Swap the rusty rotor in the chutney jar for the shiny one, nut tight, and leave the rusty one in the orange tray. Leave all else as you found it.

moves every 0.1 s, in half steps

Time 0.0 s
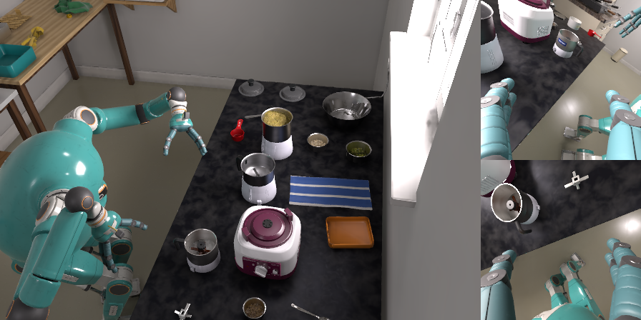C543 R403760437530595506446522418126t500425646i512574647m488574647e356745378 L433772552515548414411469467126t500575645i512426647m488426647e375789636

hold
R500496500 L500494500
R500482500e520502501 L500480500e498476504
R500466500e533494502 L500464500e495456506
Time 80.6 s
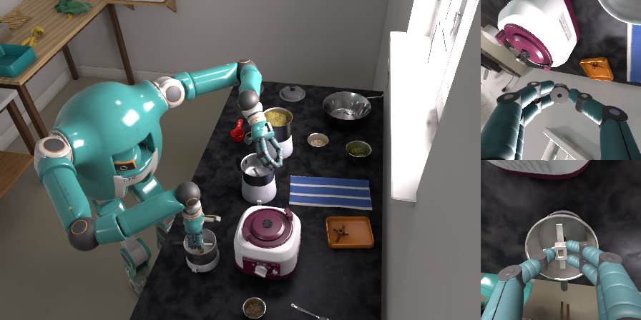C543 R452786458501600505491505401014t500484645i512515647m488515647e381737431 L516750507535558426566541563018t500518644i512483646m488483646e493733623

R502506499
R502514499500502500500
R503518501
R501518502
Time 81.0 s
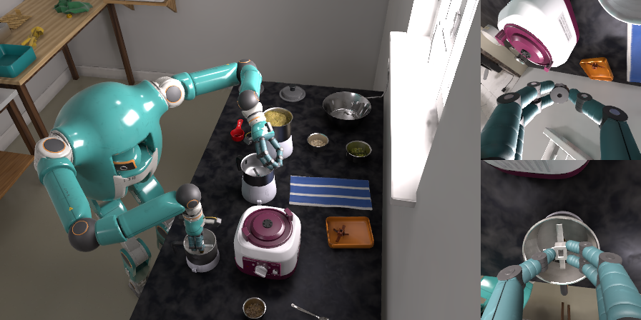C543 R452788458501600505490505401014t500484645i512515647m488515647e381738432 L516750507535558426566541563018t500518644i512483646m488483646e493733623

R498518501498500501500
R498518501496500501500
R501516502493500500500
R501516502491500501500
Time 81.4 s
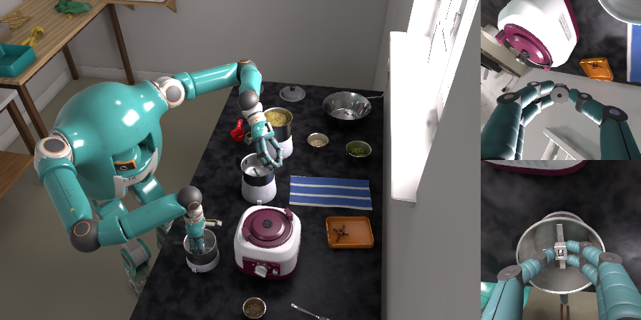C543 R452792458500600502490502401014t500484645i512515647m488515647e381740432 L516750507535558426566541563018t500518644i512483646m488483646e493733623

hold
hold
hold
R500500500t500503499i500497499m500497499 L485502488507502500500
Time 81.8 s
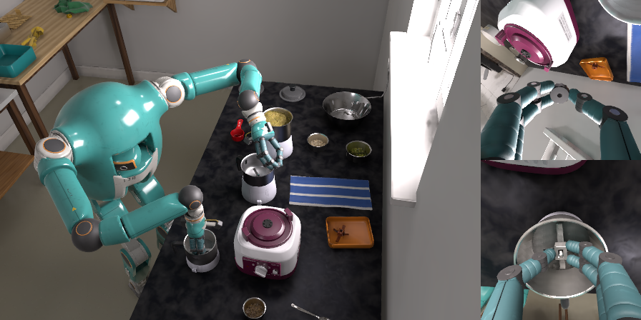C543 R452793458500600499490499400014t500484645i512515647m488515647e382740433 L516750507535558426566541563018t500518644i512483646m488483646e493733623

Rt500501500i500499500m500499500 L466506475516504502500
R500500500t500498500i500502500m500502500 L446510457526508502500
R500496500t500497500i500503500m500503500 L430516446533512502500
R500480500 L421516440536514502500
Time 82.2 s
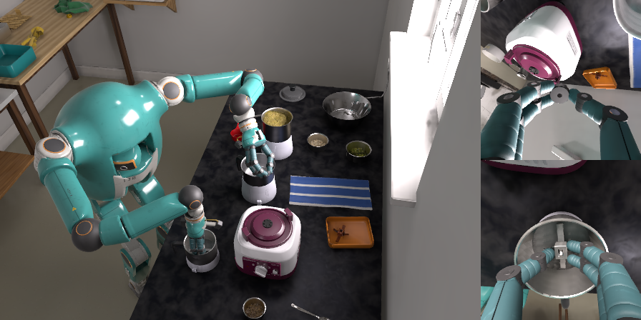C543 R452793458500600499490499400018t500482646i512517647m488517647e382740433 L505753499531570436569530566018t500518644i512483646m488483646e500736607

R500462500i500502500 L418514437538516503500
R499448498 L418514437537516504500
R494440499502496496500 L418516437535516505500
R472444497508486480500 L418516437536518507500
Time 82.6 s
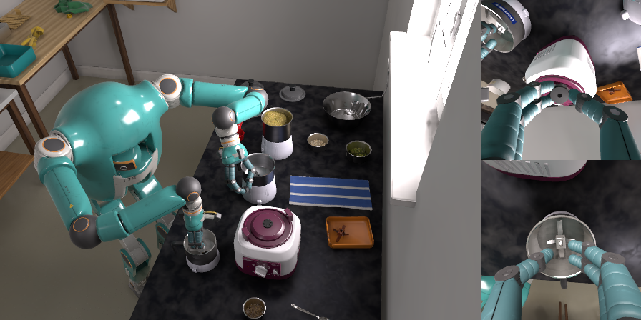C543 R452782458501600500491500400021t500481646i512519647m488518647e382735432 L487757486522586454576514563018t500518644i512483646m488483646e502737576

R446456495516476460500 L418516437536518507500
R429472492520468448500 L416516436534518508500e463476378
R423482494520464440500 L416516436533518509500e459456390
R423486497517466436500 L421516437532518512500e454442401
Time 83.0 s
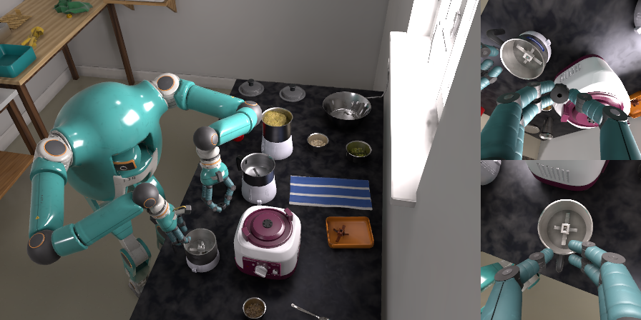C543 R439775457535592516516511402021t500481646i512519647m488519647e350738421 L469761472511597477584503554018t500518644i512483646m488483646e494731549

R426490497514468435500 L426518441531518513500e446448411
R431498498509472443500e323488524 L437524451524516510500e449466426
R440508497507478449500e354460531 L453536462517512508500e456494443
R449516496506484455500e388462535 L464546471514508507500
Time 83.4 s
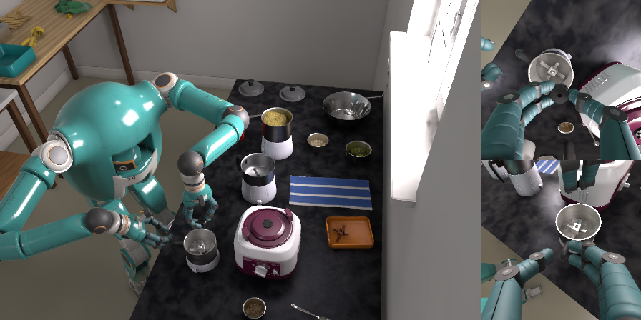C543 R424775457566568533540505408021t500481646i512519647m488519647e313736424 L454767462502600496590500544018t500518644i512483646m488483646e483724532

R463524491503490469500 L477544480509506506500
R477534491502496484500 L489540491
R489526495 L499526498500500500500
hold
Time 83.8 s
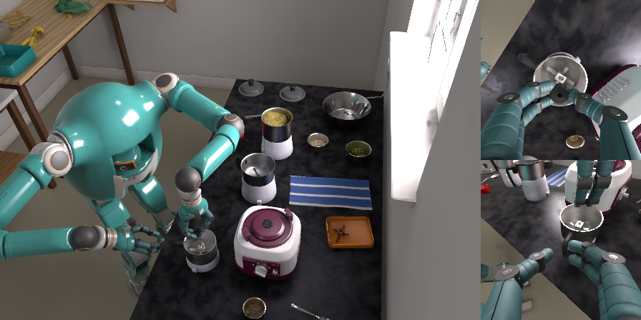C543 R419780455574557536544500410021t500481646i512519647m488519647e302735429 L451775460500600500591500542018t500518644i512483646m488483646e480728528

hold
R502502499 L500500500
R503516501502500496500t500497500i500503500m500503500 L499508498500496500500
R506534501504500492500 L501516497500492500500
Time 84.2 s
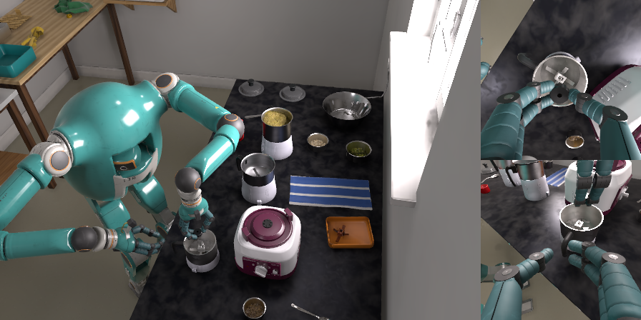C543 R419781455574556537544500410022t500480646i512519647m488519647e302737429 L451776460500600500590500543018t500518644i512483646m488483646e480728528

R507556500505500487500 L502526499500488500500
R511570498508500483500 L502532499500488500500
R519572504508500483500 L501534497500490500500
R530560509505502487500 L501528497500492500500
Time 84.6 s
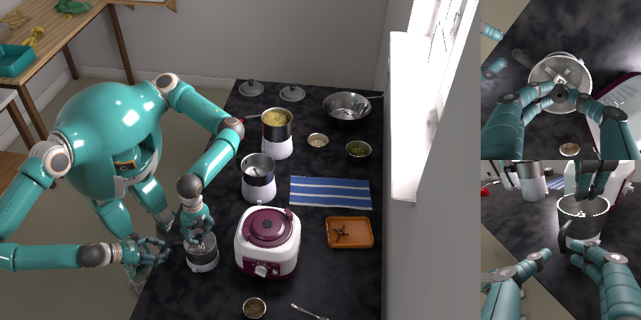C543 R422795456580546540545500411027t500478646i512521647m488521647e302754433 L451782459500600500586500550018t500518644i512483646m488483646e480732528

R537536516504500492500 L500522500
R540514519 L501520502
R533504516 L500516500
R524502510e525496488 L500514500
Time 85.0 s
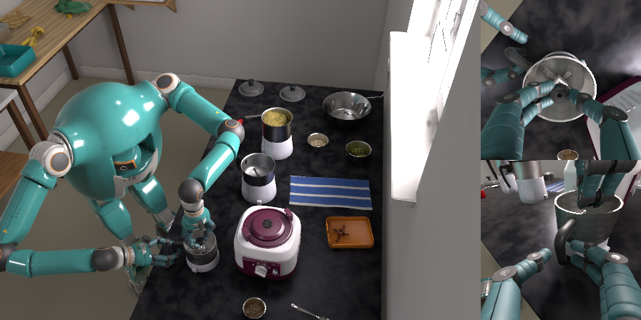C543 R430800459581542541545500411027t500478646i512522647m488521647e308763434 L451786459500600500586500552018t500518644i512483646m488483646e480734528

R511500505 L500508500
R503498501
hold
R500500500
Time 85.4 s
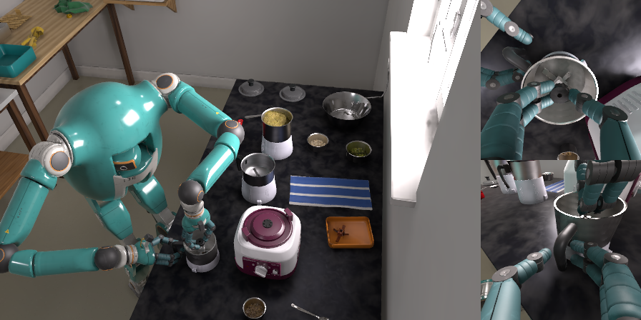C543 R431800460581542541545500411027t500478646i512521647m488521647e310762432 L451788459500600500586500552018t500518644i512483646m488483646e480734528

L500502500
L498504501
L498508501
L500510500
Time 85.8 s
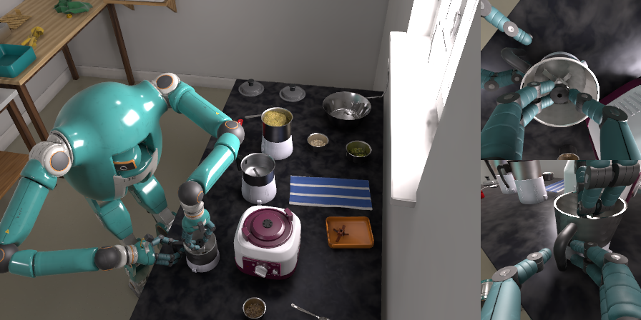C543 R431800460581542541545500411027t500478646i512521647m488521647e310762432 L451789459500600500586500552018t500518644i512483646m488483646e480735529

L500508500
L500504500
hold
hold
L500502500
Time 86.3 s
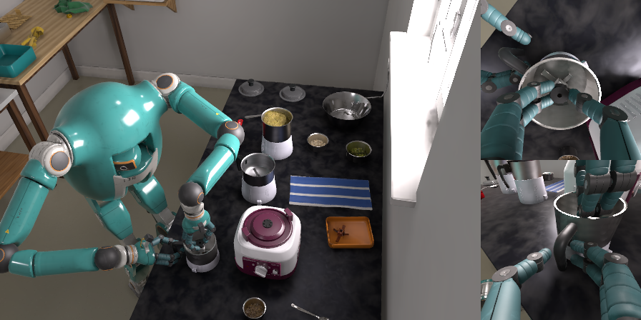C543 R431800460581542541545500411027t500478646i512521647m488521647e310762432 L451790459500600500586500552018t500518644i512483646m488483646e480736529

L500504500
L500506500
L500504500
L500502500
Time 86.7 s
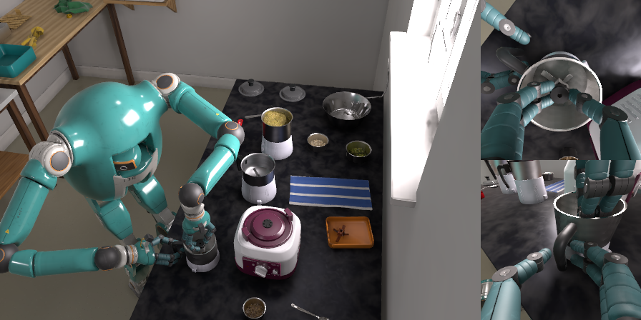C543 R431800460581542541545500411027t500478646i512521647m488521647e310762432 L451790459500600500586500552018t500518645i512483646m488483646e480736529

L500502500500506500500
L500502500500520500500
L500502500500540500500
L499502498500568500500
